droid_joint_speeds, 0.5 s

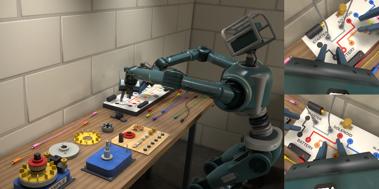R joints 104 4 -107 70 88 -48 29, 611 95 896, 49 35 -80, 66 -75 8, 30. L joints 113 47 -120 82 119 -47 -30, 613 235 900, 41 -40 -82, -78 -61 -9, 30. Torso joints 262. Base. Camera -251 1676 1523, 44 -83 -34, -87 -49 6

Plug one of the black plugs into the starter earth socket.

[0.18, 0.07, 0.03, 0.10, 0.42, -0.69, -0.51, 0.70, 0.34, -0.12, -0.17, 0.31, -0.28, -0.54, 0.19, 0.70, 0.001, 0.000, 0.000, 0.000]
